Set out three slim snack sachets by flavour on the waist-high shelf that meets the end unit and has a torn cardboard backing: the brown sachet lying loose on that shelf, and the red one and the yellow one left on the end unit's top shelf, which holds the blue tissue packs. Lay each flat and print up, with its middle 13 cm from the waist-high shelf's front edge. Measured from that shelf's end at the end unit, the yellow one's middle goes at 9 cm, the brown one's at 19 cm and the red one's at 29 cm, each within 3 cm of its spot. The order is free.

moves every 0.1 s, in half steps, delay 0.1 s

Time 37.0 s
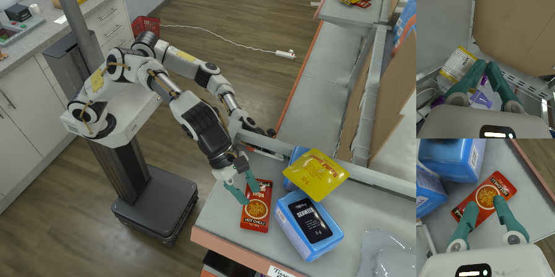C551 R519643325552571452433500426024e440614409 L564705388577547457541412477001e492681482

hold
hold
hold
hold
hold
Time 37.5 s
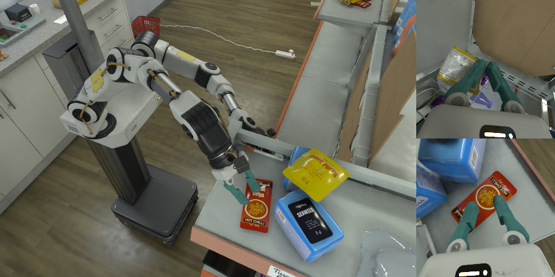C551 R519643325552571452433500426024e440614409 L564705388577547457541412477001e492681482

hold
hold
hold
hold
hold
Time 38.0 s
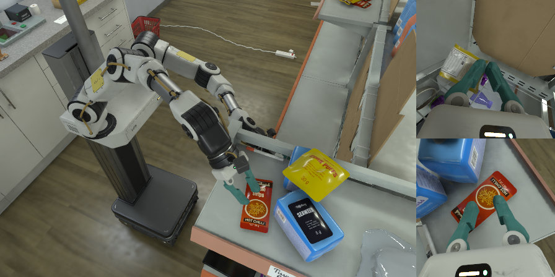C551 R519643325552571452433500426024e440614409 L564705388577547457541412477001e492681482

hold
hold
hold
hold
hold
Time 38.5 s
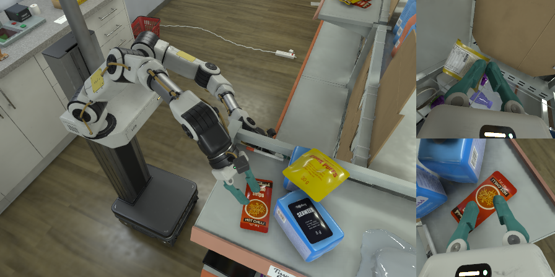C551 R519643325552571452433500426024e440614409 L564705388577547457541412477001e492681482

hold
hold
hold
hold
hold
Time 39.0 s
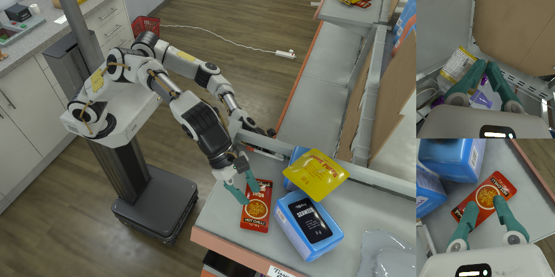C551 R519643325552571452433500426024e440614409 L564705388577547457541412477001e492681482

hold
hold
hold
hold
hold
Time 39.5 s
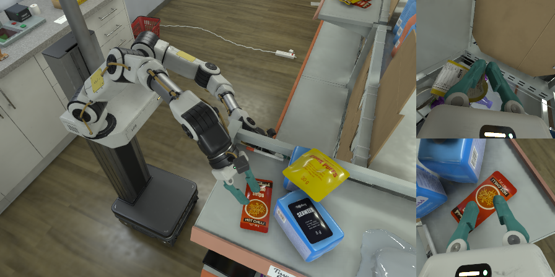C551 R519643325552571452433500426024e440614409 L564705388577547457541412477001e492681482

hold
hold
hold
hold
hold
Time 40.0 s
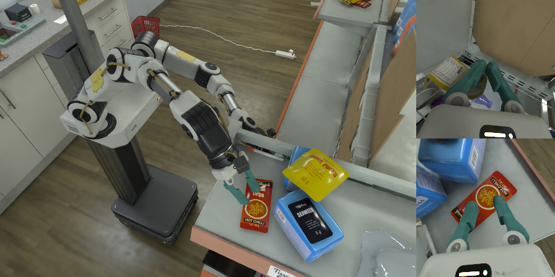C551 R519643325552571452433500426024e440614409 L564705388577547457541412477001e492681482

hold
hold
hold
hold
hold
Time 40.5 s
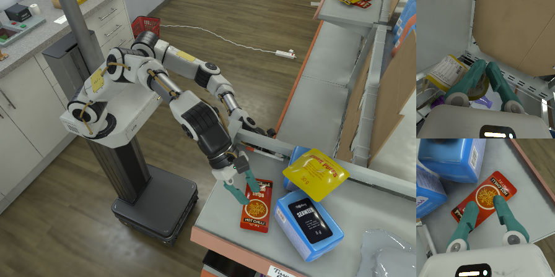C551 R519643325552571452433500426024e440614409 L564705388577547457541412477001e492681482

hold
hold
hold
hold
hold
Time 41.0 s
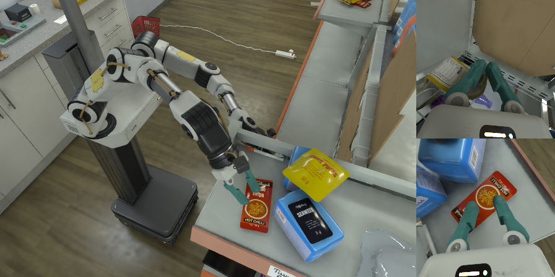C551 R519643325552571452433500426024e440614409 L564705388577547457541412477001e492681482

hold
hold
hold
hold
hold
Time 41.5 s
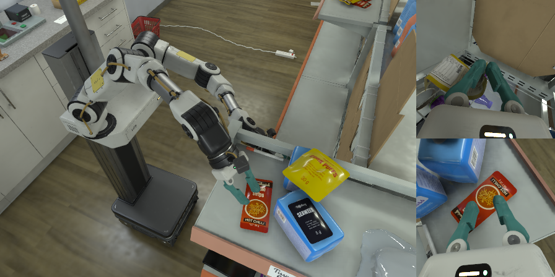C551 R519643325552571452433500426024e440614409 L564705388577547457541412477001e492681482

hold
hold
hold
hold
hold
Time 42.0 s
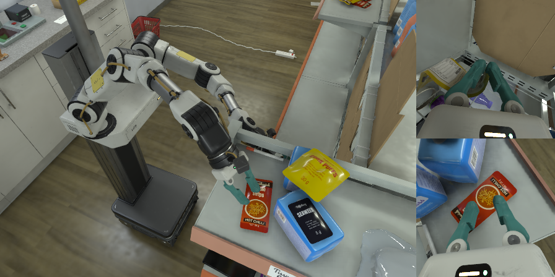C551 R519643325552571452433500426024e440614409 L564705388577547457541412477001e492681482

hold
hold
hold
hold
hold
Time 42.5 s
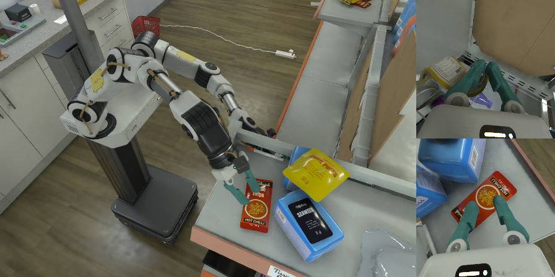C551 R519643325552571452433500426024e440614409 L564705388577547457541412477001e492681482

hold
hold
hold
hold
hold
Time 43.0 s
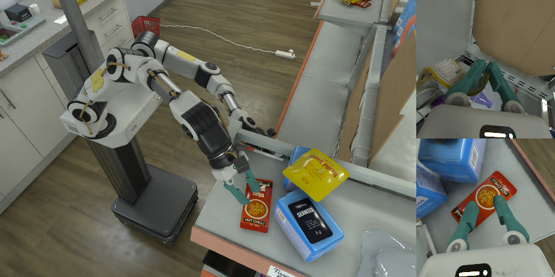C551 R519643325552571452433500426024e440614409 L564705388577547457541412477001e492681482

hold
L505498519
L512500538500504500500
L520502562500506500500
L528502576500508500500
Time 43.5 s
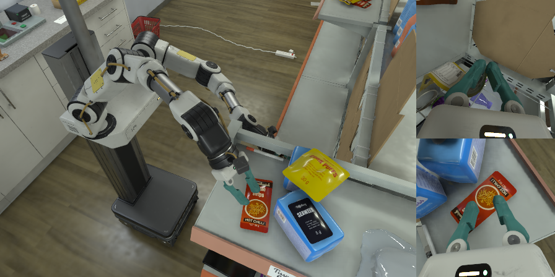C551 R519643325552571452433500426024e440614409 L566705392577547456541412477001e493681485

L532502586500508500500e507518572
L532502588500508500500
L532502586500508500500
L532502586498508499500
L532502586500508500500
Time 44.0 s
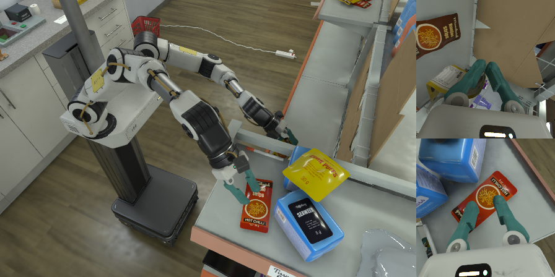C551 R519643325552571452433500426024e440614409 L574706412574547452539412474001e494685503

L531502587500508500500
L532502586500510500500
L530504584500510500500
L529516579500508500500
L524530567500506500500
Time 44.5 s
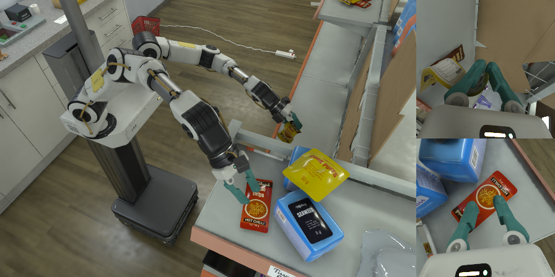C551 R520643325552571452433500426024e440614409 L582708433570547446537412472001e493684518

L514546542
L507554519
L509548508
L519538507
L528530512
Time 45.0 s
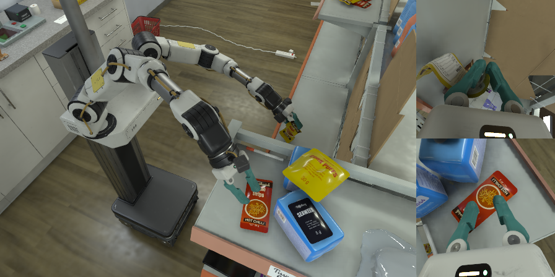C551 R520643325552571452433500426024e440614409 L586719441569547445536412471001e491685522

L529528513
L528530515
L527530514500500500500
L525532513
L523534509
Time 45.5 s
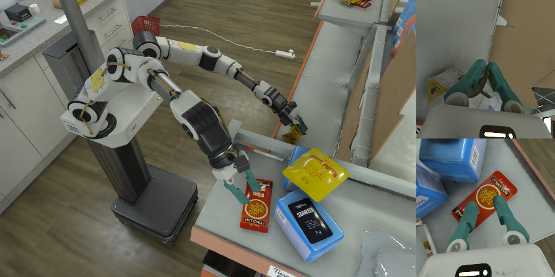C551 R520643325552571452433500426024e440614409 L594727444569547444536411471001e494683515

L518530509
L510526506
L502516504
hold
hold
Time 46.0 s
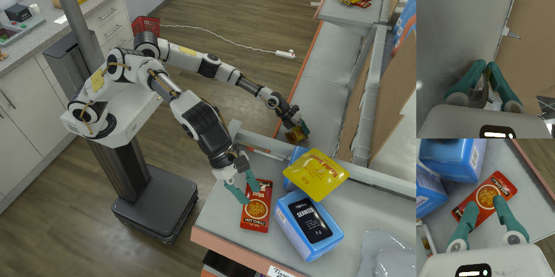C551 R520643325552571452433500426024e440614409 L598734445569547444536412471001e493687506

hold
hold
hold
L494494499
L492494497
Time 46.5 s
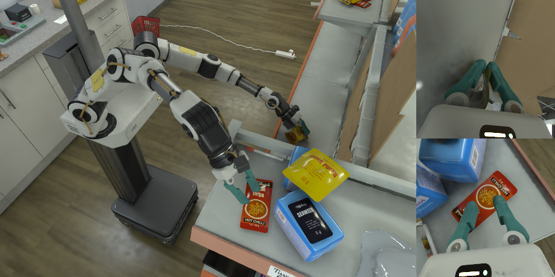C551 R520643325552571452433500426024e440614409 L598734445569547445536412471001e493687506

hold
hold
hold
hold
hold
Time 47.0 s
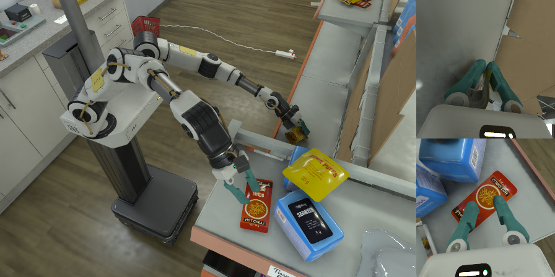C551 R520643325552571452433500426024e440614409 L597734445569547444536412471001e493687507

hold
L496496500500500500516
hold
hold
hold
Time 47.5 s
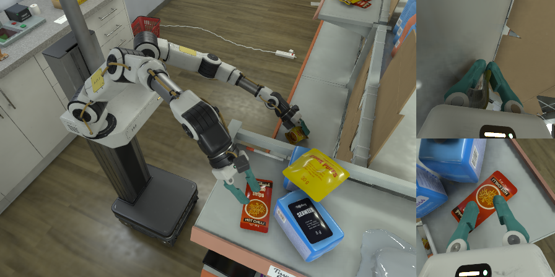C551 R520643325552571452433500426024e440614409 L597733445569547444537412471001e493687507

hold
hold
hold
L497498505506494506500
L499498513509486512500
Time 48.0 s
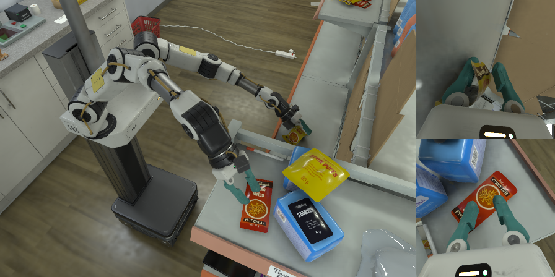C551 R520643325552571452433500426024e440614409 L597734445569547445537412471022e493687507

L503498525511478516500
L506496536511474516500
L508494545511474516500
L506490548508476514508
L494482548506476513500
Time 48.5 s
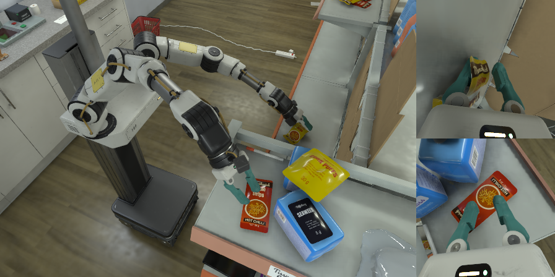C551 R520643325552571452433500426024e440614409 L599733453570560462553420472022e496679507

L478472547506474513500
L459460543506474513500
L447454536505476515500
L441452531505478515500
L441452527503480514500
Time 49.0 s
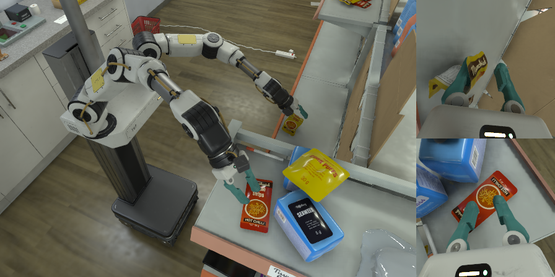C551 R519643325552571452433500426024e440614409 L592726463569569480566428481030e496670519

L449460522503484511500
L461470514503488511500
L477482507502492508500
hold
L496498500
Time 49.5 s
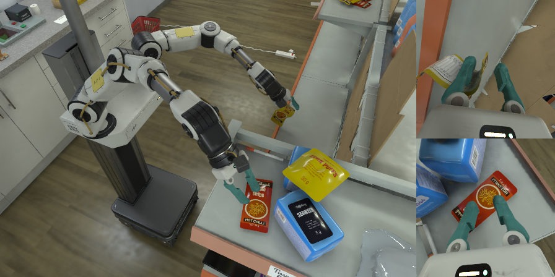C551 R519643325552571452433500426024e440614409 L583719467566574489573433487030e494662527

hold
hold
hold
hold
L498498499
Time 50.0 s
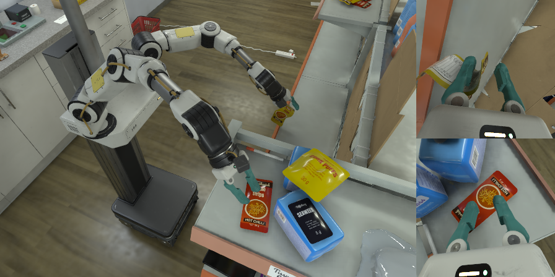C551 R520643325552571452433500426024e440614409 L583719467566575489574434487030e494662527

hold
hold
hold
L497498501500500500470
hold
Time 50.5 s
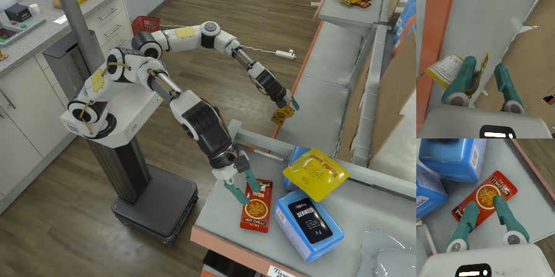C551 R520643325552571452433500426024e440614409 L583719467565575489574434487030e494662527

hold
hold
hold
hold
hold
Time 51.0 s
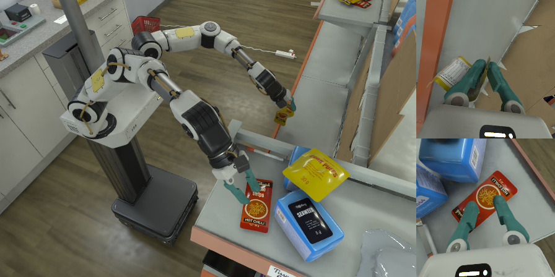C551 R520643325552571452433500426024e440614409 L583719467565575489574434487000e494662527

hold
hold
hold
hold
hold
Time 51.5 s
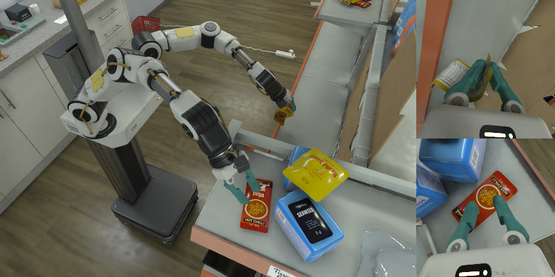C551 R520643325552571452433500426024e440614409 L583719467565575489574434487000e494662527

L498494499499502497500
L496488495498508496500
L496480491495516492500
L495472485493524489500
L494466482491528488500
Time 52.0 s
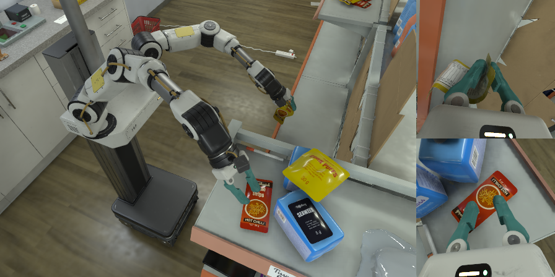C551 R520643325552571452433500426024e440614409 L583717466567572483570431484000e494662528

L494464482491530488500
L494464482491530488500
L494464482490532486500
L494464482490532486500
L494466482488530488500
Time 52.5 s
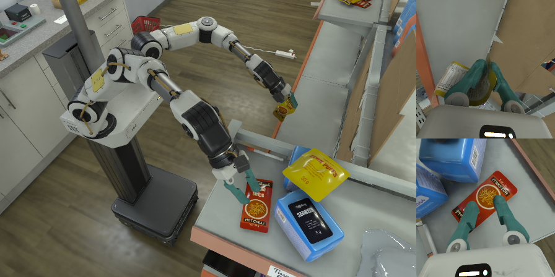C551 R520643325552571452433500426024e440614409 L583709462567564463559423474000e491661534

L493466481490530489500
L493464481491530488500
L493464481490530486500
L493464481490530486500
L493464481490532486500
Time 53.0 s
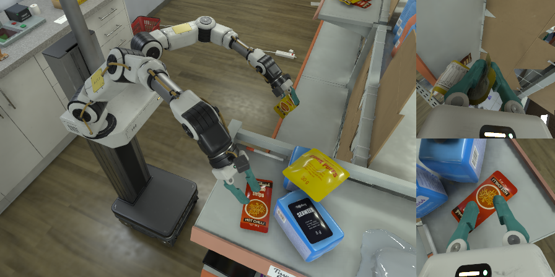C551 R520643325552571452433500426024e440614409 L582701457560552440541415467000e490661537

L492464483491532485500
L492466483490530486500
L492464483491530488500
L492468483491528488500
L491476488493522489500
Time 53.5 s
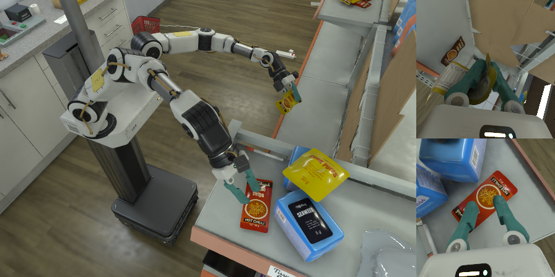C551 R520643326552571452433500426024e440614409 L581693453549542424525409466000e489673536

L494484491495514492500
hold
hold
hold
hold
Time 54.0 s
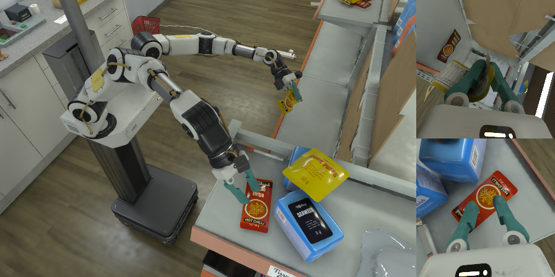C551 R520643325552571452433500426024e440614409 L580690452542537417516407467000e490677534

hold
hold
hold
hold
hold
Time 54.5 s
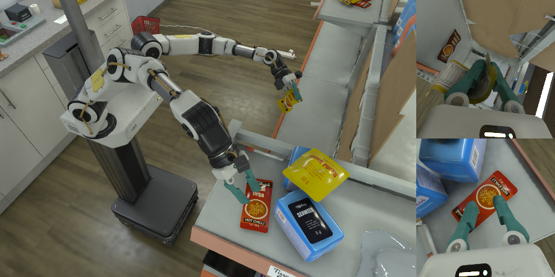C551 R520643325552571452433500426024e440614409 L580690452543537417516407467000e490677534

hold
hold
hold
hold
hold
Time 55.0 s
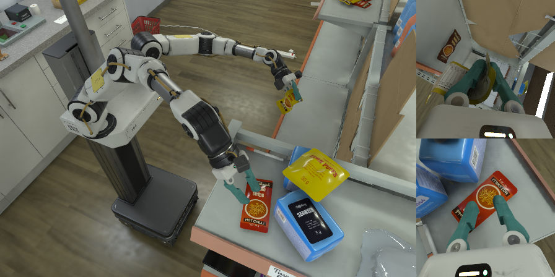C551 R520643325552571452433500426024e440614409 L580690452543537417516407467000e490677534

hold
hold
hold
hold
hold
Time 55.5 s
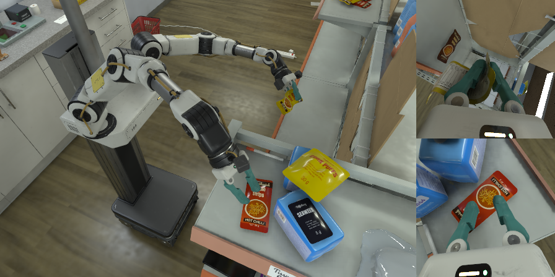C551 R520643325552571452433500426024e440614409 L580690452543537417516407467000e490677534

hold
hold
hold
hold
hold
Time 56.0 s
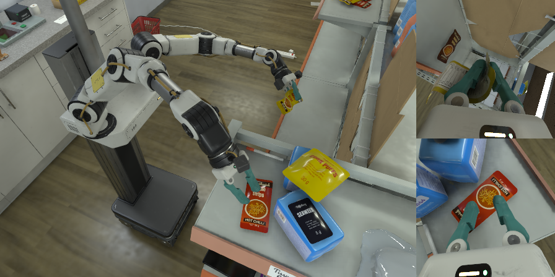C551 R520643325552571452433500426024e440614409 L580690452543537417516407467000e490677534

hold
hold
hold
hold
hold
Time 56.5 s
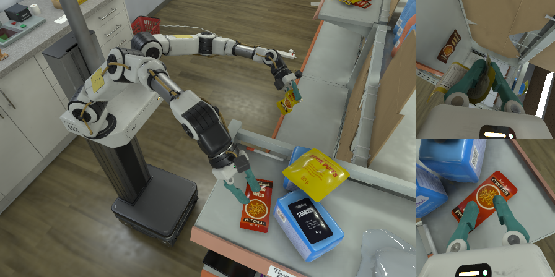C551 R520643325552571452433500426024e440614409 L580690452543537417516407467000e490677534

hold
hold
hold
hold
hold
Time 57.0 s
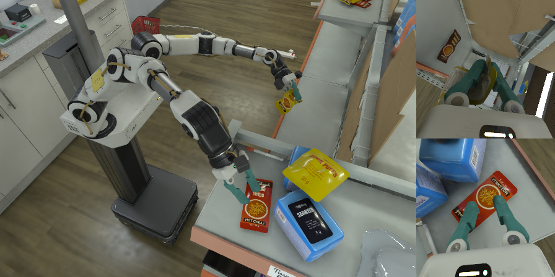C551 R520643325552571452433500426024e440614409 L580690452543537417516407467000e490677534

hold
hold
hold
hold
hold
